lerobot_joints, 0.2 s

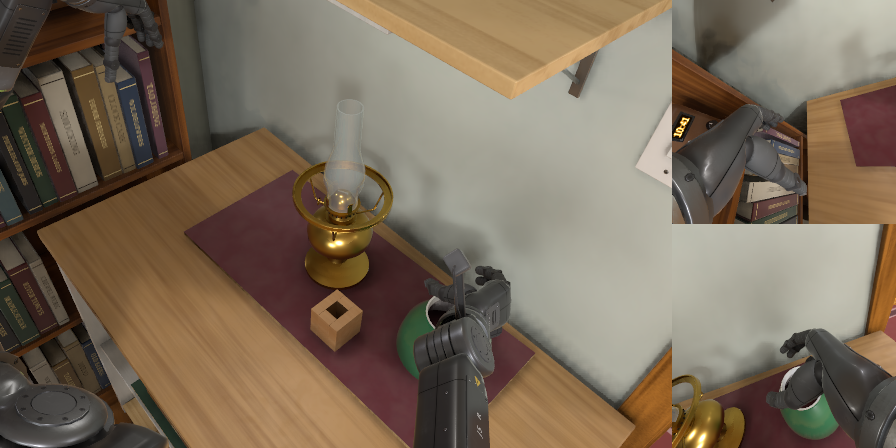R joints 61 95 -71 105 46 -19 119, 522 -500 178, 65 52 -56, 60 -80 -5, 67, tips 15 6 125, 24 88 126, 7 88 126, -10 40 66, -21 39 60. L joints 86 5 -30 80 26 -115 32, 598 83 351, 0 0 -100, -100 0 0, 96, tips 15 12 123, 21 -106 124, 4 -106 125, -13 -107 122, -28 -104 102. Torso joints 229. Base. Camera -61 -502 850, 66 22 -72, 38 -92 5
{"right_j1.pos": 61.3, "right_j2.pos": 95.1, "right_j3.pos": -70.6, "right_j4.pos": 104.6, "right_j5.pos": 45.7, "right_j6.pos": -18.7, "right_j7.pos": 119.2, "right_grip.pos": 70, "right_thumb_x.pos": 14.5, "right_thumb_y.pos": 5.9, "right_thumb_z.pos": 124.6, "right_index_x.pos": 23.6, "right_index_y.pos": 87.5, "right_index_z.pos": 125.8, "right_middle_x.pos": 6.6, "right_middle_y.pos": 87.9, "right_middle_z.pos": 125.7, "right_ring_x.pos": -9.6, "right_ring_y.pos": 40.1, "right_ring_z.pos": 65.5, "right_little_x.pos": -21.2, "right_little_y.pos": 38.8, "right_little_z.pos": 59.5, "left_j1.pos": 86.1, "left_j2.pos": 4.9, "left_j3.pos": -30.2, "left_j4.pos": 79.6, "left_j5.pos": 26.1, "left_j6.pos": -115.0, "left_j7.pos": 31.8, "left_grip.pos": 100, "left_thumb_x.pos": 15.1, "left_thumb_y.pos": 12.0, "left_thumb_z.pos": 123.1, "left_index_x.pos": 21.1, "left_index_y.pos": -105.6, "left_index_z.pos": 124.2, "left_middle_x.pos": 4.0, "left_middle_y.pos": -106.2, "left_middle_z.pos": 125.3, "left_ring_x.pos": -12.5, "left_ring_y.pos": -106.9, "left_ring_z.pos": 121.5, "left_little_x.pos": -28.1, "left_little_y.pos": -104.4, "left_little_z.pos": 102.2, "t1.pos": 228.6, "forward.pos": 0.0, "left.pos": 0.0, "turn_left.pos": 0.0}

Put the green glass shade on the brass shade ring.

{"right_j1.pos": 62.5, "right_j2.pos": 94.6, "right_j3.pos": -73.6, "right_j4.pos": 106.7, "right_j5.pos": 32.0, "right_j6.pos": -25.9, "right_j7.pos": 133.1, "right_grip.pos": 70, "right_thumb_x.pos": 14.6, "right_thumb_y.pos": 6.0, "right_thumb_z.pos": 124.6, "right_index_x.pos": 23.8, "right_index_y.pos": 88.1, "right_index_z.pos": 125.7, "right_middle_x.pos": 6.4, "right_middle_y.pos": 88.6, "right_middle_z.pos": 125.7, "right_ring_x.pos": -9.6, "right_ring_y.pos": 40.1, "right_ring_z.pos": 65.7, "right_little_x.pos": -20.9, "right_little_y.pos": 38.9, "right_little_z.pos": 59.5, "left_j1.pos": 86.1, "left_j2.pos": 4.9, "left_j3.pos": -30.2, "left_j4.pos": 79.6, "left_j5.pos": 26.1, "left_j6.pos": -115.0, "left_j7.pos": 31.8, "left_grip.pos": 100, "left_thumb_x.pos": 15.1, "left_thumb_y.pos": 12.0, "left_thumb_z.pos": 123.1, "left_index_x.pos": 21.1, "left_index_y.pos": -105.6, "left_index_z.pos": 124.2, "left_middle_x.pos": 4.0, "left_middle_y.pos": -106.2, "left_middle_z.pos": 125.3, "left_ring_x.pos": -12.5, "left_ring_y.pos": -106.9, "left_ring_z.pos": 121.5, "left_little_x.pos": -28.1, "left_little_y.pos": -104.4, "left_little_z.pos": 102.2, "t1.pos": 228.6, "forward.pos": 0.0, "left.pos": 0.0, "turn_left.pos": 0.0}
